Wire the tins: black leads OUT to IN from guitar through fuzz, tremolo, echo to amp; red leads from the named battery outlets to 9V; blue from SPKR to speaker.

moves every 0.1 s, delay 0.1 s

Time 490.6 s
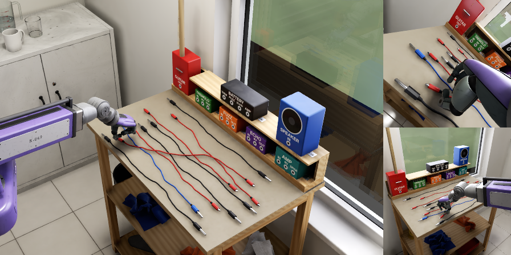C538 R435796624497600502571500570004t518531604i518564605m506536586r492531579l482532570e403741581

R542491476500501500500
R547493475500502499500
R549495473
R549497473500501500500
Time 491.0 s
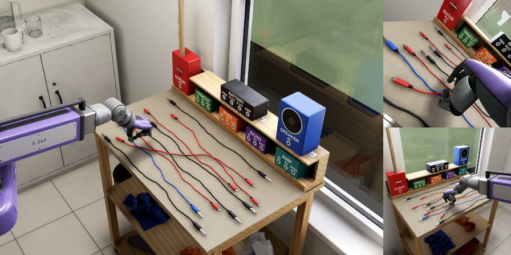C538 R452793614497600502572500569004t518531604i518564605m506536586r492531579l482532570e416738575

R548499473500502500500
R548499474
R548499474
R548499474500501499500
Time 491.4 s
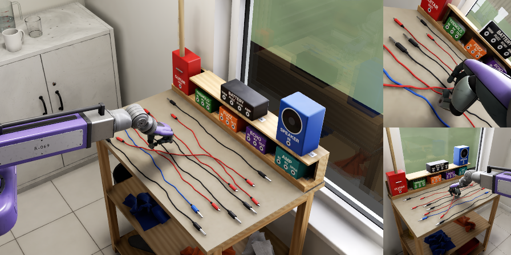C538 R472793604497600503573500568004t518531604i518564605m506536586r492531579l482532570e433738568

R548499473500502499500
R548499473
R548499473500502500500
R548499473
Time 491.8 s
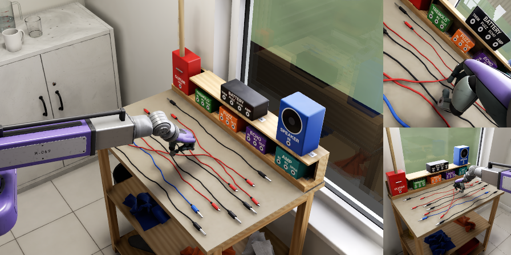C538 R492793594497600503575500567004t518531604i518564605m506536586r492531579l482532570e451739560

R548499473
R548499474500501499500
R547499474500502499500
R547499474500502499500
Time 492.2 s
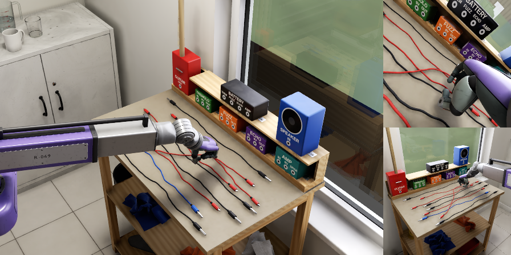C538 R512793583497600503576500565004t518531604i518564605m506536586r492531579l482532570e469739553

R548499473
R549499473500502499500
R547499473
R546500474
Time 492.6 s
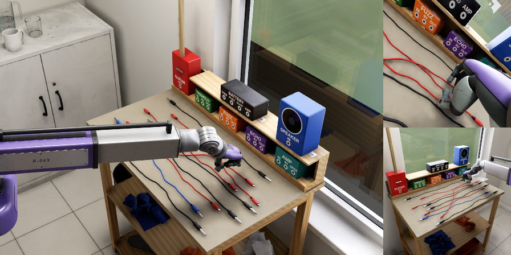C538 R532793573498600503577500564004t518531604i518564605m506536586r492531579l482532570e488739545

R546501475500501500500
R542503477500502500500
R533504482
R521506488
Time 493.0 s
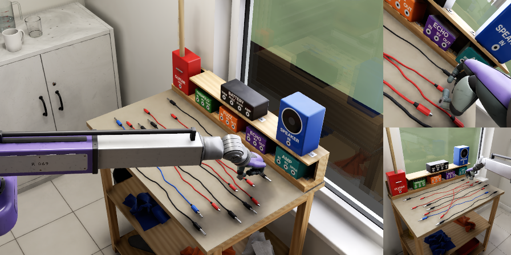C538 R550794563497600503578500562004t518531604i518564605m506536586r492531579l482532570e506740537

R508511497
R500512502
R498507503
hold
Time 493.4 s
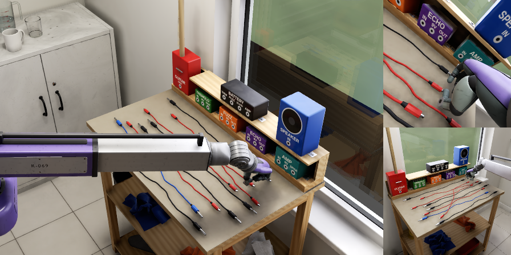C538 R554799562497600503578500562004t518531604i518564605m506536586r492531579l482532570e511744536

R499499500
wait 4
R499498500
hold
hold
hold
R497501501500502499500
R495504503
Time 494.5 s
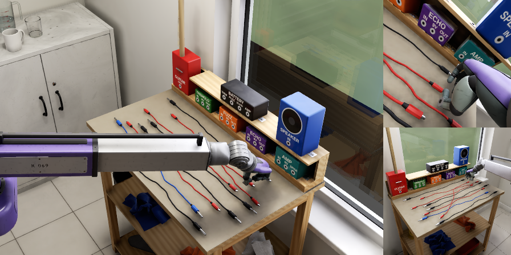C538 R554799563498600503578500562004t518531604i518564605m506536586r492531579l482532570e511745536

R494508504500502500500
R495510504
R497511503
R498511501
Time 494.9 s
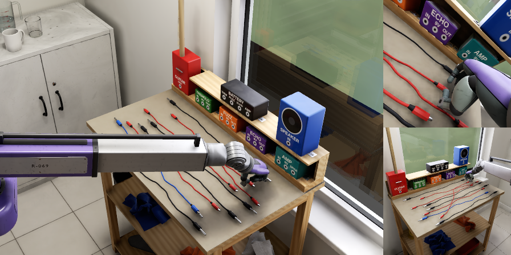C538 R552802564498600503580500560004t518531604i518564605m506536586r492531579l482532570e509747538

R499510500
R499507499
R499504499
hold
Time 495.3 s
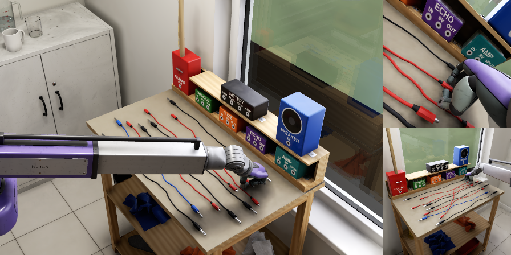C538 R552806565498600503580500560004t517531604i518564604m506536586r492531579l482532570e508751539

Rt500502500i500499500
Rt500505500i500496500
hold
Ri500496500
Rt500503500i500496500
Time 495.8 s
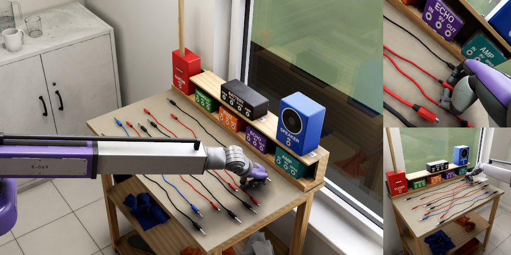C538 R552806565498600503580500560000t517533604i518561604m506536586r492531579l482532570e508751539

Ri500496500
Rt500498500i500499500r500500499
Rt500500499i500498499m500499498r500499497l501500498
Rt500501499m500498496r500499496l501499496
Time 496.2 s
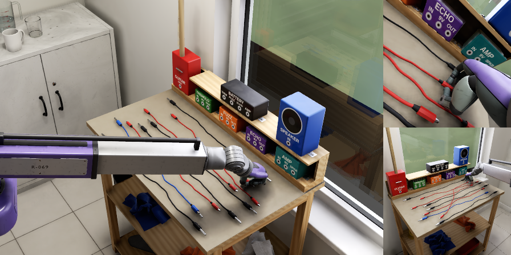C538 R552806565498600503580500560000t517535604i519559604m506536586r492531579l482532570e508751539

Rt501503499i501496499m500498496r500499496
Rm500498496r500499496l501499496
Rt500503499m500498496r500499496l501499496
Rm500499496r500499496
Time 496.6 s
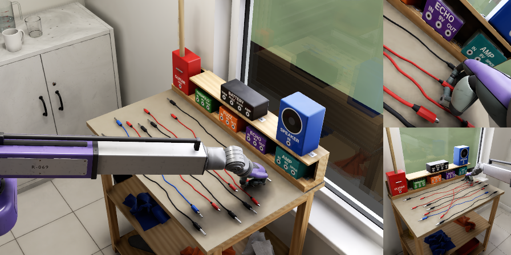C538 R552806565498600503580500560000t518536603i519558603m506534582r492530575l483531566e508751538

Rm500499496r500499496l501500497
Rm500499496r500499496l501500497
Rm500499496r500499496
hold
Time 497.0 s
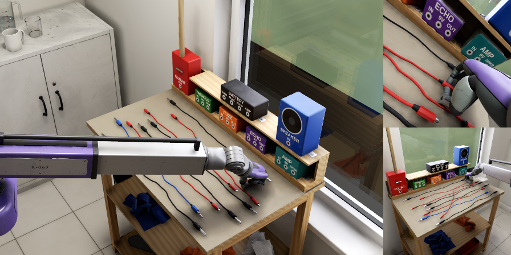C538 R552806565498600503580500560000t518537603i519558603m506533578r492529570l483530562e508751538

Ri500496498m500500497r500500497l500501499
R499500500t501508496i502490495m500501499l500501501
R499498500t502516490i504483488
R499495499t503522484i505478482m500500499r500501498l501500500
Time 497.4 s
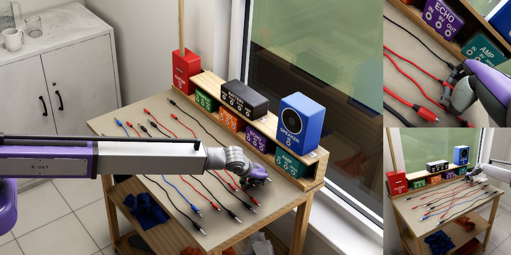C538 R552806565498600503580500560000t518537603i521558603m507533574r492529568l483531560e508751538

R499492499t503523483m500500498r500500497l501500499
R497486500t504525482i505479483m500499497l501500498
R495480504r499500496
R491473502t504525481m500500498l500500499
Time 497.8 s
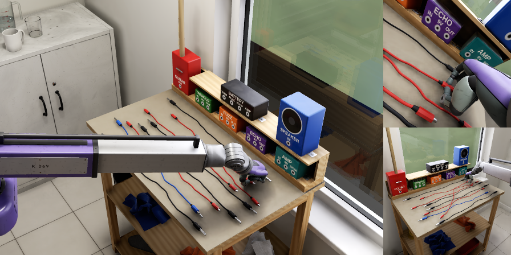C538 R551802565498600503580500560000t517537604i519556603m507533572r492529566l483531558e508749539

R487470495500499500500
R482466485
R478462477500499500500
R476460472500498500500
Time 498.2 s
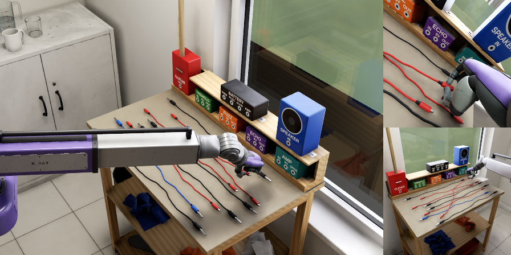C538 R546790562498600503580500561000t516538604i519556603m507533570r492529564l483531557e503739537

R475459471
R476460468500498500500
R477464465
R482473463
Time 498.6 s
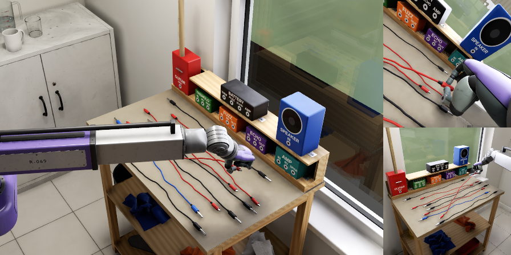C538 R536774550499600503578499563000t516538604i519556603m507533570r492529564l483531557e493725526

R487486461500499501500
R491504461500498501500
R491522463t505525479m500500499l501500500
R490536468500498500500
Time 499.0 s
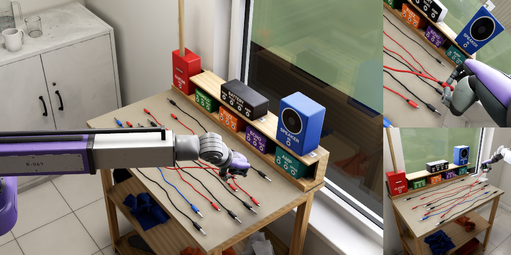C538 R531771535498600503577500564000t516538604i519556603m507533570r492529564l483531557e488720513

R489543472
R488546476
R488545479500499500500
R490540483
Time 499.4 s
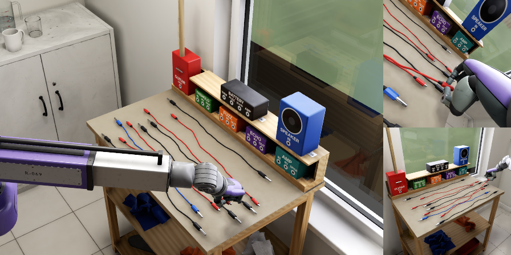C538 R527789523498600503576499565000t516538604i519556603m507533570r492529564l483531557e484734502

R494534491499499500500
R497526497
R498518501
R497512502
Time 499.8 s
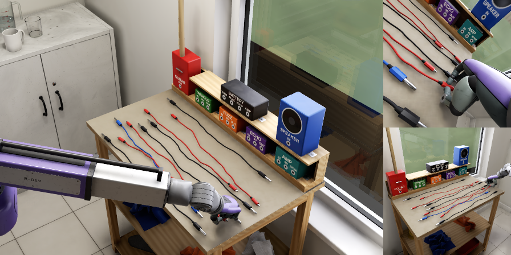C538 R525802520498600502575500566000t516538604i519556603m507533570r492529564l483531557e483747499

R498508502
R498505501
R499502500
hold
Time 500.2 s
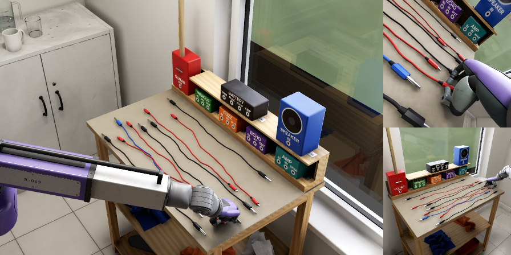C538 R524806521498600502575500566000t516538604i519556603m507533570r492529564l483531557e482750499

hold
Rt503514491i502488493r500500499
Rt500501500i500501500r500499500l501500500
Rt500499500r499500500l499500500
Rr500501500l499500500
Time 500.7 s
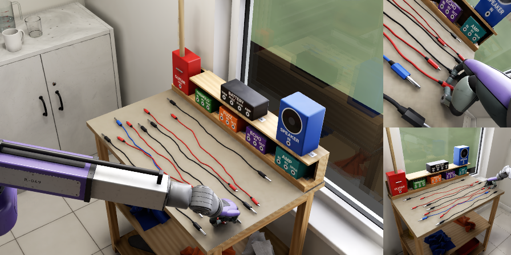C538 R524806521498600502575500566000t516537605i520558604m507533570r492528564l483531556e482750499

Rt500499500i500499500r500501500l500500501
Rt500498500i499500500l501500500
Rt500494501i499504501m500500501l501500501
Rt501493500i499506501m500502505r500500503l500500506
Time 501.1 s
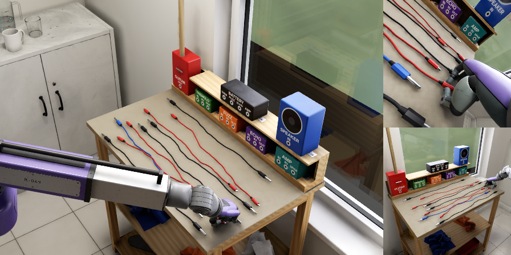C538 R524806521498600502575500566000t516535604i519559604m507533570r492529565l482531557e482750499

Rt501493500i499507501m500501510r500499507l501499507
Rm500502512r499501509l500501507
Rt501499500i499505501m500501507l500501504
R500499500t501502500i500502501m499503508r499503507l500502508
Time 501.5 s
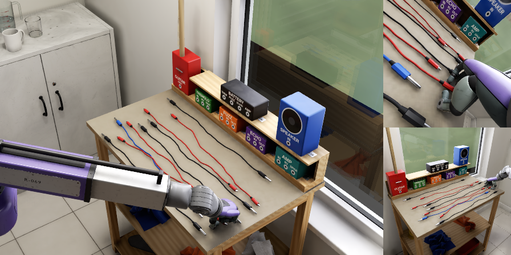C538 R524806521498600502575500566006t517528604i518565604m507534580r492529572l482531564e482750499

R500497500t500504498i500497499m500502505r500502504
R499495500t501511495i502488495m500500501r500500499l501501502
R499491499t502518491i504481489m500498496r500499496l501500497
R499488499t502517492l502499496
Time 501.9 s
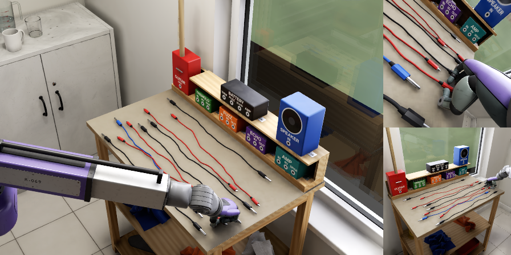C538 R524805521498600502575500566000t518535602i519558602m507536585r491531577l482532568e482750499

R500484501t501509496i502493495m500499498l501499499
R501479503t500500501i500501501m500501502r500500501l500500502
R505479511500501500500t499492503i498509505m500501503r500501503
R510482522501502500500t499489504i498512506m500501503
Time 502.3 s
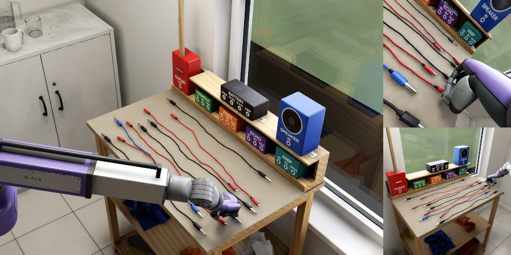C538 R524798522498600502575500566000t519541600i520553599m506535583r491530575l483531566e482744500

R515487535501503500500m500501503l500501502
R519491543500503500500i499505502r500500501l500501502
R521495548500503500500m500501502l500501502
R522498548500504500500l500501502
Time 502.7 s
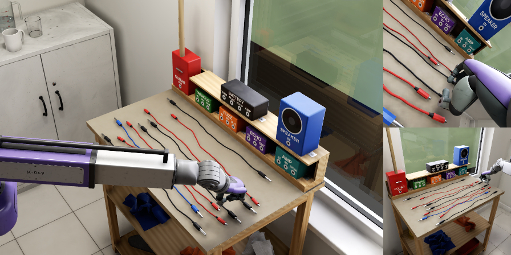C538 R531793537498600502578500563003t518531604i518564605m506536586r491531578l482532569e487740511

R519502543
R514506536501503500500
R507509526l500500501
R500511516
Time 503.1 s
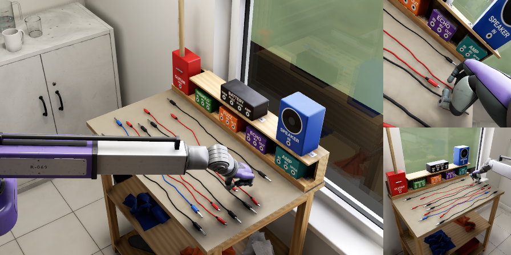C538 R538795553497600503580501559004t518531604i518565605m507536587r491531578l482532570e495741527

R497510508
hold
R498501499
hold
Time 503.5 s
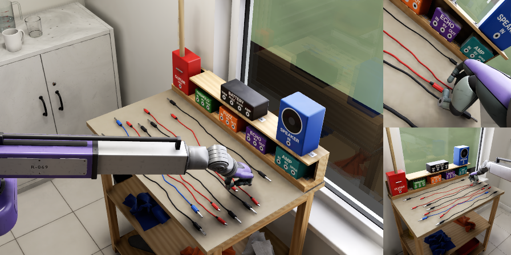C538 R538799557497600503581500559004t518531604i518565605m507536587r491531579l482532570e495744531

hold
R498500501500501499500
R497503503500502499500
R496507504
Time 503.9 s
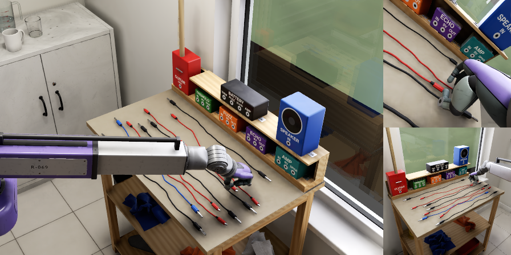C538 R538799557498600503581500559004t518531604i518565605m507536587r491531579l482532570e494745531

R496509504
R496511503
R497511502
R498510500
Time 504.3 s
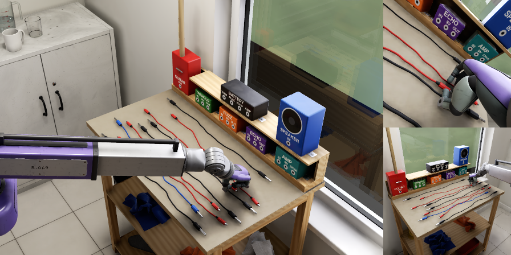C538 R536804559498600503582500558004t518531604i518565605m507536587r491531579l482532570e492748533

R499507500
hold
R500503500t500501501i500499500
Rt500504501i501496499
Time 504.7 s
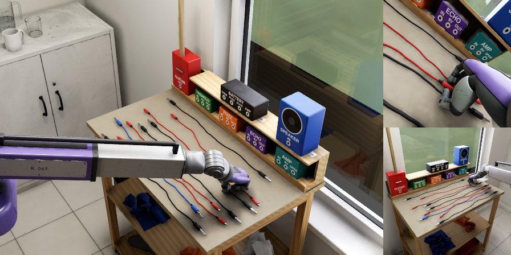C538 R536806559498600503582499558004t518531603i518565605m507536587r491531579l482532570e492751533

Rt500501501
Rt500499501i501496500
Ri500496500
Ri500496499
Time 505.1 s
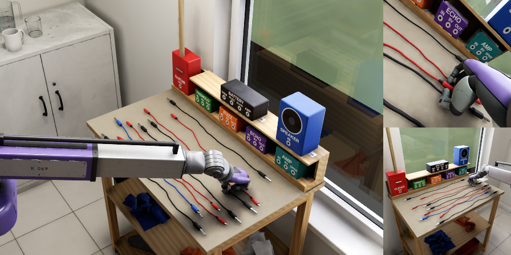C538 R536806559498600503582500558001t518532603i519561604m507536587r491531579l482532570e492751533

Ri500495499
Ri501495499
Ri501496499
Ri500499500
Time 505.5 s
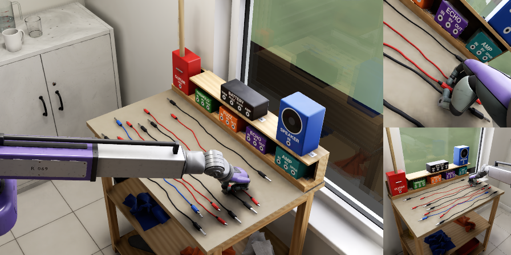C538 R536806559498600503582500558000t518531602i519555603m507536587r491531579l482532570e492751533

Rt500502500i500498498m500500499r500500498
Rt500504500i500496498m500498496r500499496l501499496
hold
R500502500i501496498m500498496r500499496l502499496
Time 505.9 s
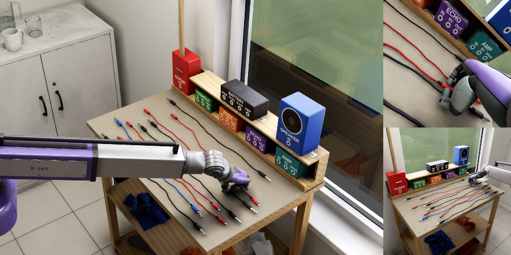C538 R536806559498600503582500558000t518533603i519555603m507535585r491531577l482532568e492751533

Rt500503499m500498496r500499496l502500496
Rt500503499i501495497m500498496r500499496l501500496
Rm500499496r500499496l501499496
Rt500503499m500499496r500499496l500500497
